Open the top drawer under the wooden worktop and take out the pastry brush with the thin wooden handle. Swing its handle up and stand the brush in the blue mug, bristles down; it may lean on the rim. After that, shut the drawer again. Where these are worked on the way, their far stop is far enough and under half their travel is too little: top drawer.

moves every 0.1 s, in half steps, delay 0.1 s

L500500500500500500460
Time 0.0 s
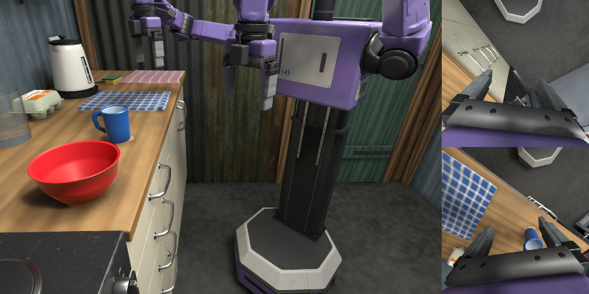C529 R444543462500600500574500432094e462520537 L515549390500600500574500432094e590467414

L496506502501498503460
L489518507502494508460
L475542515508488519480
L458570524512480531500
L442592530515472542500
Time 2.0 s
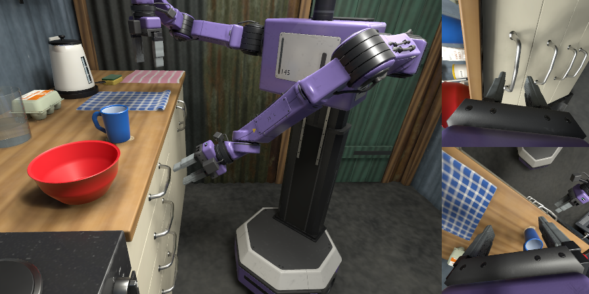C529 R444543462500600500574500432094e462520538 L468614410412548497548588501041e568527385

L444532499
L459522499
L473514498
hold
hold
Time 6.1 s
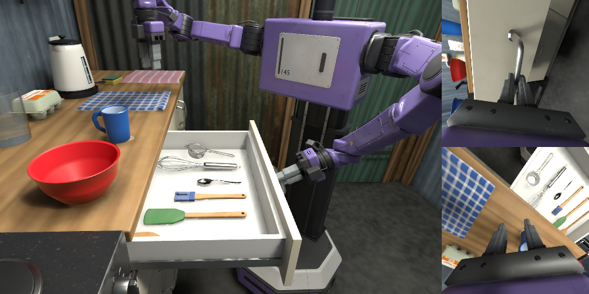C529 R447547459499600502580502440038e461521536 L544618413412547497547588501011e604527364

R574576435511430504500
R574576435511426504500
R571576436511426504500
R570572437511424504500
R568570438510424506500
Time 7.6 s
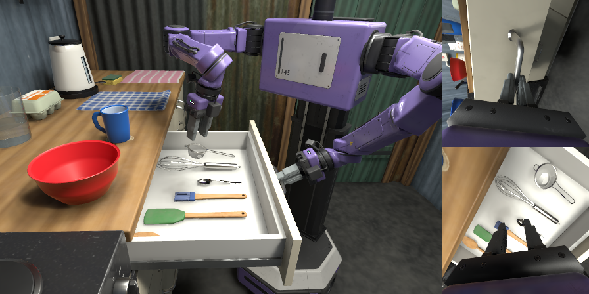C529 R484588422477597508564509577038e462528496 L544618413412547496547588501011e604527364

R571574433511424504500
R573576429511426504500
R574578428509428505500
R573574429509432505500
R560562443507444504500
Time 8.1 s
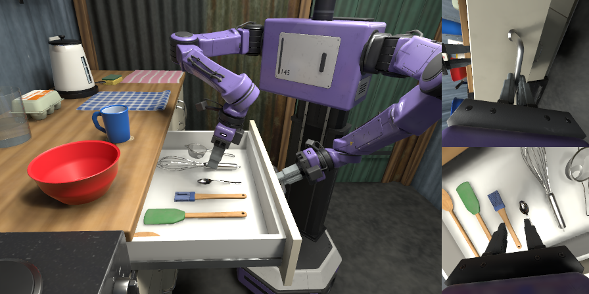C529 R498603409471596503518502598038e470533479 L544618413412547496547588501011e604527364

R546544458503460502500
R527526474502476501500
hold
R505504496
hold
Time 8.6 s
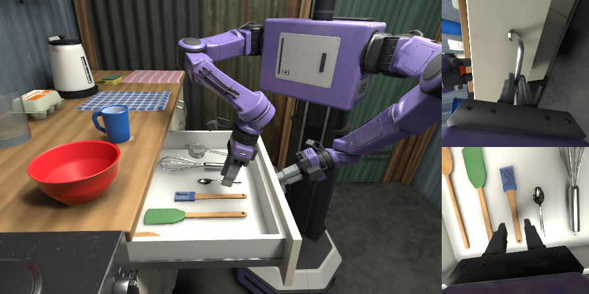C529 R505610402469595499496500600038e477537470 L544618413412547496547588501011e604527364

hold
R500508500
R500520500
R500540500
R502556501
R502560501500502500500
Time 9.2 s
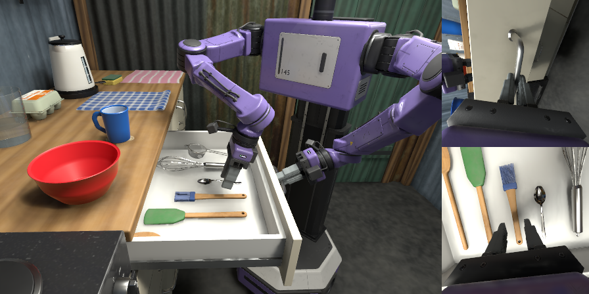C529 R505614402469595499495500600038e477540470 L544618413412547496547588501011e604527364

R502556501e509540501
R502542501
R500530500
hold
hold
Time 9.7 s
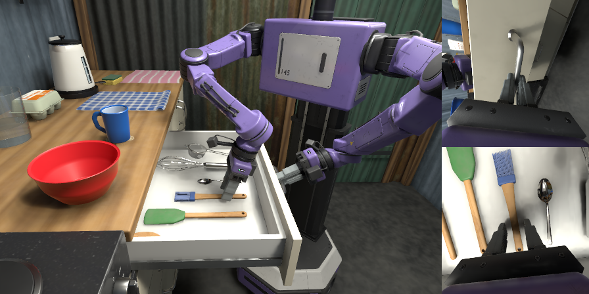C529 R505623402469595499496500600038e479545470 L544618413412547496547588501011e604527364

hold
hold
R501500498500500500462
hold
hold
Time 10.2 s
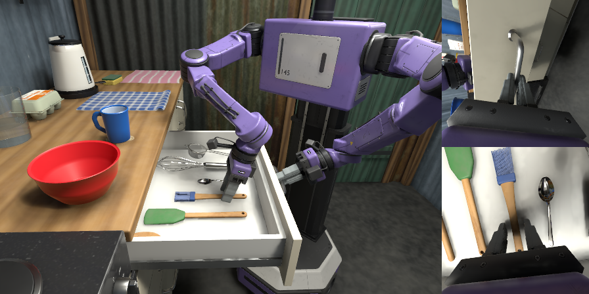C529 R505624402469595499496500600016e479546470 L544618413412547496547588501011e604527364

R502500501
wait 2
R501486498498500499500
R500470496498502496500
R498438492493508491500
R496408488492512486500
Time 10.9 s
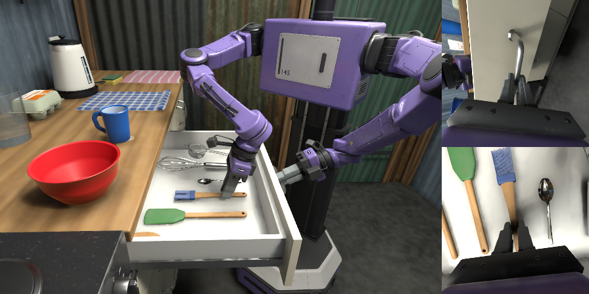C529 R505620401471596498497501600016e478544471 L544618413412547496547588501011e604527364

R491380483487518478500
R485362482486522473500
R479354480484524469500
R476350481482526468500
R472350481482526468500
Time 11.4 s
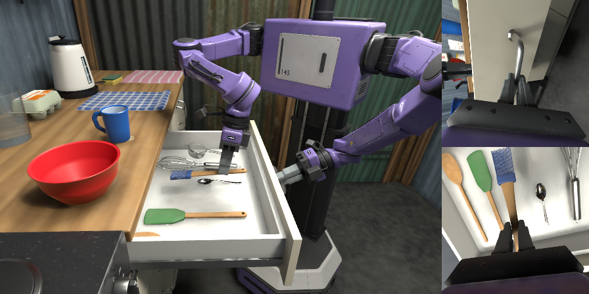C529 R502595398487599491513511599016e471535477 L544618413412547496547588501011e604527364

R471350482483526466500
R467350485481526465500
R462350486481526465500
R452352490479528464500
R444358496479530464500
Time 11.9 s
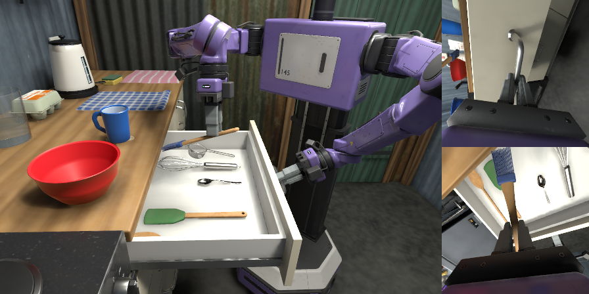C529 R495566395507597479533518593016e466529485 L544618413412547496547588501011e604527364

R432364504481530463500
R422370509479532462500
R409380515477532461500
R399390521477532461500e481506551
R386406530475532459500
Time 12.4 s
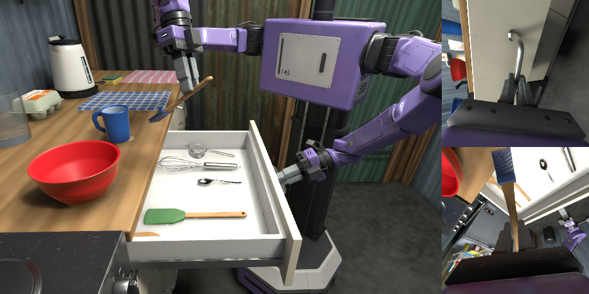C529 R481543396523590463555519582016e463526493 L544618413412547496547588501011e604527364

R381418535478532459500
R372432542477534461500
R369446547477532461500
R366460552479532462500e486510566
R365470557479530462500e489502565
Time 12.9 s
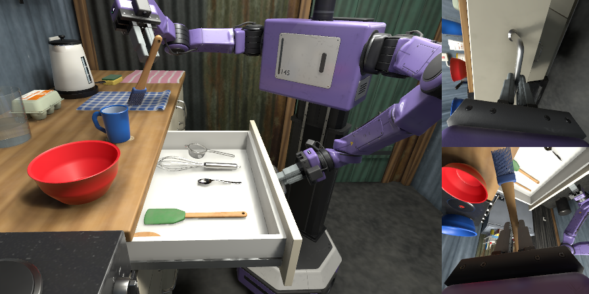C529 R457528404536574443575513565016e460529504 L544618413412547496547588501011e604527364

R367480558479530464500e491500562
R374488557480528467500e494504552
R398494549485522475500e494502536
R424496536490516482500e498496527
R457498521495510490500e500494516
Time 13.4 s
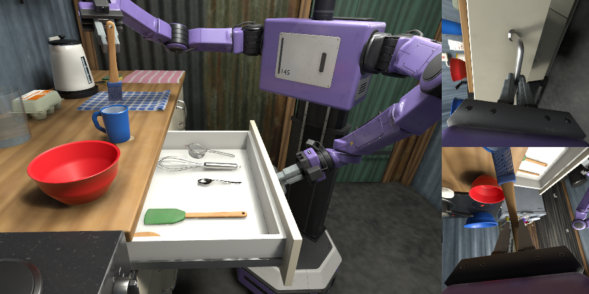C529 R432525416539556427588501548016e458529515 L544618413412547496547588501011e604527364

R479498511
hold
hold
hold
hold
hold
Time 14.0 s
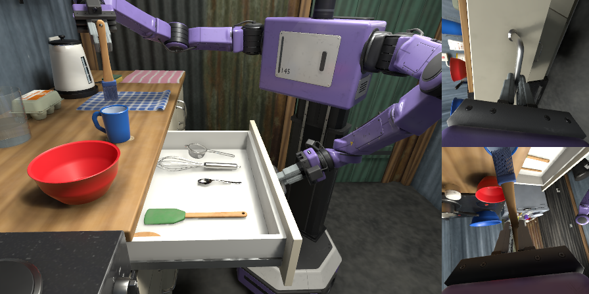C529 R429525417538555426589500546016e458528516 L544618413412547496547588501011e604527364

hold
R503498499
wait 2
R503508499
R502520501
R502542501
R502564501
R502582501
R502592501
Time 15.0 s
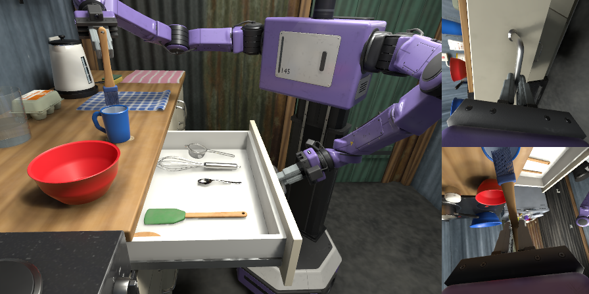C529 R430532417538555426589500546016e459532519 L544618413412547496547588501011e604527364

R502594501
R502590501
R503574499
R502558501
R500538500
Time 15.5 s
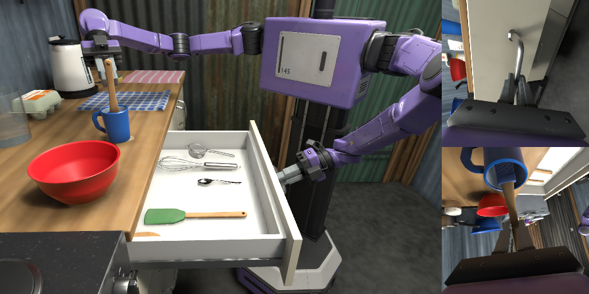C529 R430549417539555426589500546016e459539522 L544618413412547496547588501011e604527364

R502526501
hold
hold
hold
R500500500
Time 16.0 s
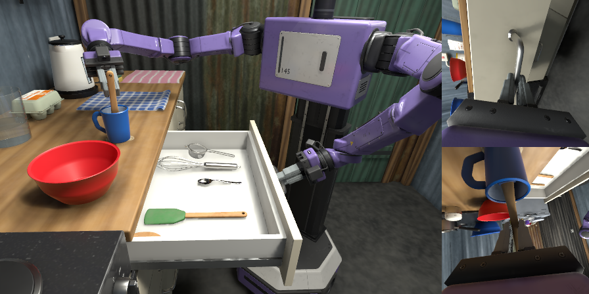C529 R430553417538555426589500546016e460540523 L544618413412547496547588501011e604527364

hold
hold
R502500501500500500540
R502500501500500500540
R502500501500500500540
R500498500500500500516
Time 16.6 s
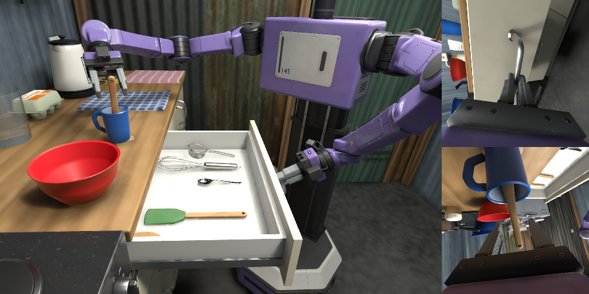C529 R430553417538555426589500546057e460540523 L544618413412547496547588501011e604527364

hold
hold
R502498501
R497490510
R488480523
R477460547
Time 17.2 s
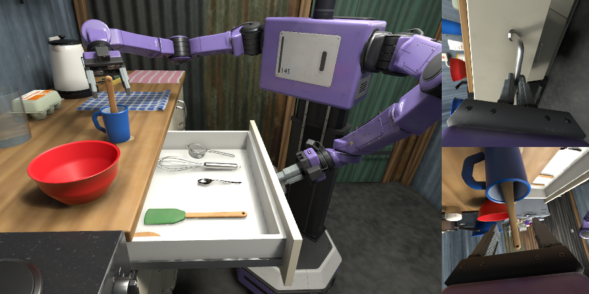C529 R429553417539555426589500546070e460540523 L544618413412547496547588501011e604527364

R465442565
R459428580
R456426585
R463436573
R471452555
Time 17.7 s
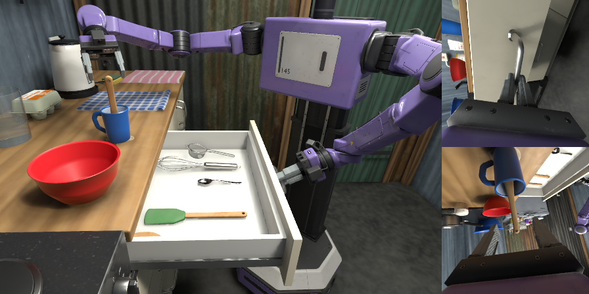C529 R422541431538555426589500546070e459533529 L544618413412547496547588501011e604527364

R485470533
hold
hold
hold
hold
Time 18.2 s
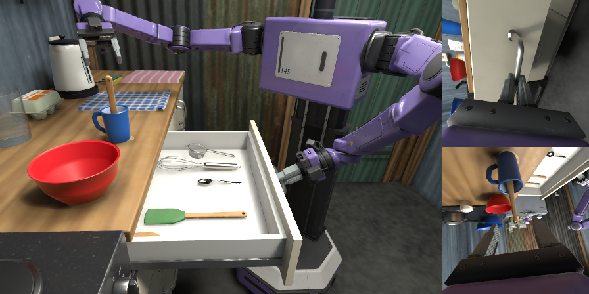C529 R420537437539555426589500546070e459532530 L544618413412547496547588501011e604527364

L489500498
L471500499
R500500500 L435500496
L399500493
L372500491
R494504499 L361500491
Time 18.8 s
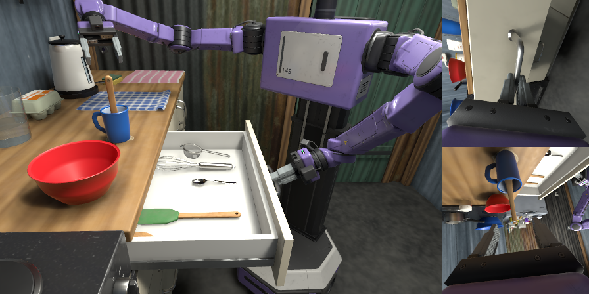C529 R420536437538555426589500546070e459531529 L535618413412548496548588502011e596525366

L356500491
L356500491
L356500491
R497502498 L354500491
L354500491
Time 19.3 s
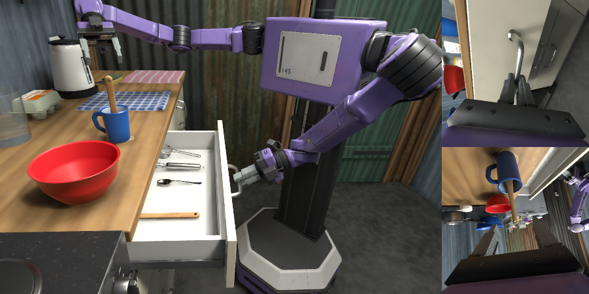C529 R420536437538555426589500546070e459532529 L510618412412548496547588502011e585525372

L354500491
L356500491
L358500492
L361500491
L370500492
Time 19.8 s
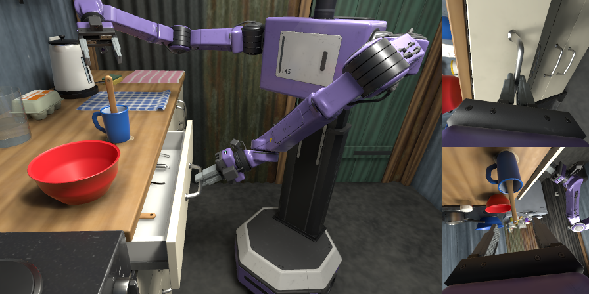C529 R420536437538555426589500546070e459532529 L478618411412548496548588502011e571529383

L393500492
L421500495
L451500496
L472500497
hold
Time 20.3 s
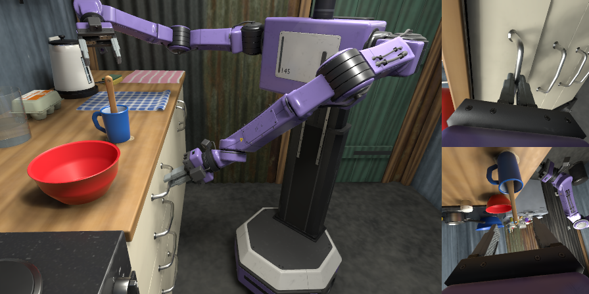C529 R419537437538555426589500546070e459532529 L459618410412548496548588502011e564534390

L496500500
hold
hold
hold
L497500498
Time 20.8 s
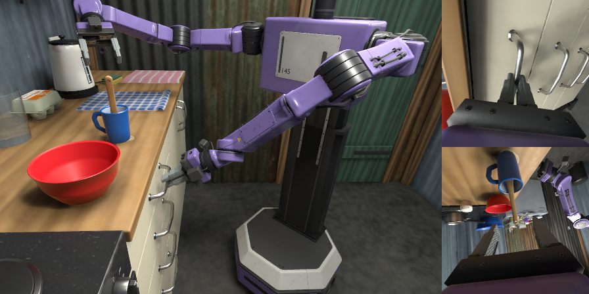C529 R420536437539555426589500546070e459531529 L459618410412548496548588502011e564534390

L497500498502500501540
L497500498502500501540
L498502499500500500528
L500500500
L503498499
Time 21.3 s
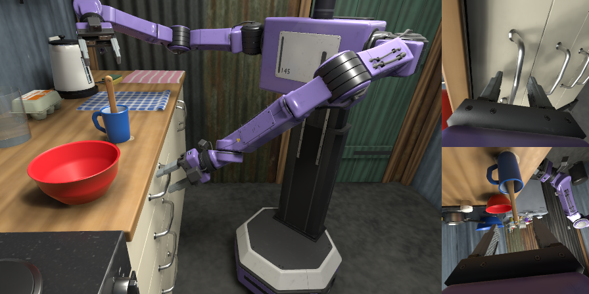C529 R419537437538555426589500546070e459532529 L459618410412547497547588502053e564534390

L509494501
L519488500
L538476502
L558466505
L577454504
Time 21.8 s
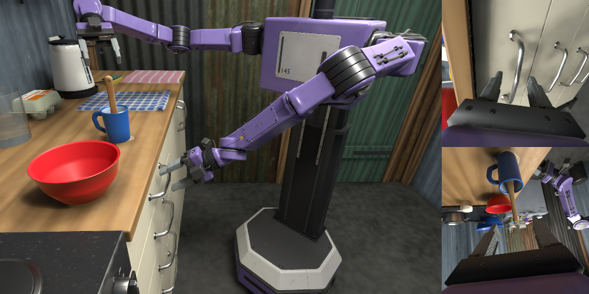C529 R419537437539555426589500546070e459532529 L464615410412547496547588502053e566530387

L587446506
L588444504
L583448506
L565458504
L547470503
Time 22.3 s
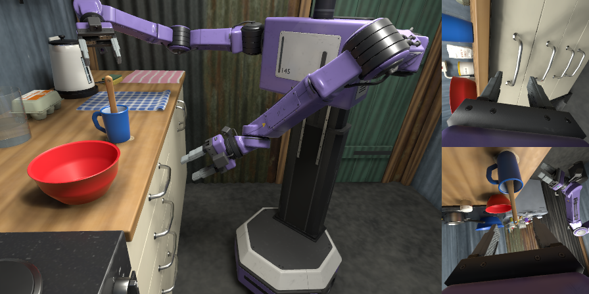C529 R420537437539555426589500546070e459532529 L478606410412547496547588502053e573519381

L528484500
L513492501
hold
hold
hold
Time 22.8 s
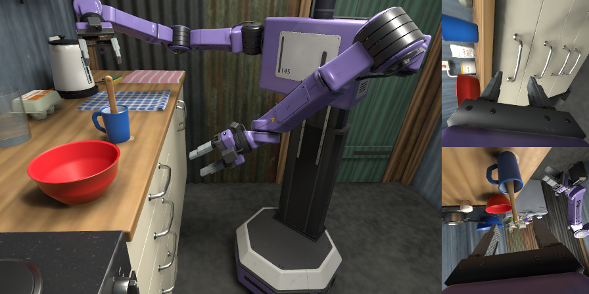C529 R419537437539555426589500546070e459532529 L483603411412547496547588502053e576515379

hold
hold
hold
hold
hold
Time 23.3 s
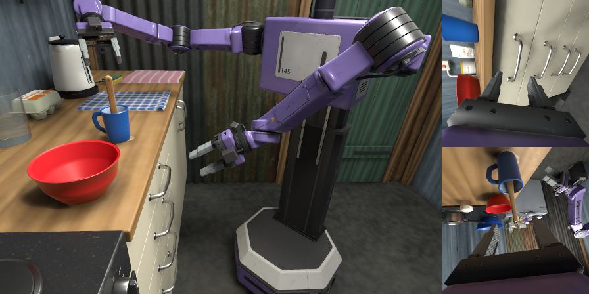C529 R419537437539555426589500546070e459531529 L483603411412547496547588502053e576514379

hold
hold
hold
hold
hold
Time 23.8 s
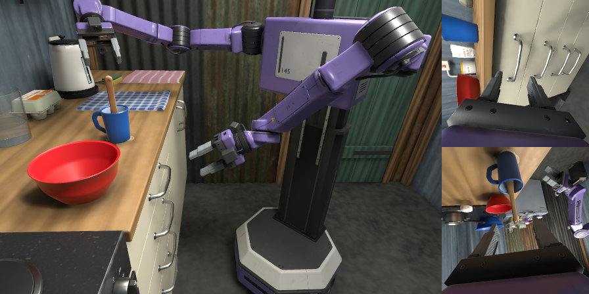C529 R419537437538555426589500546070e459531529 L483603411412547496547588502053e576514379

done
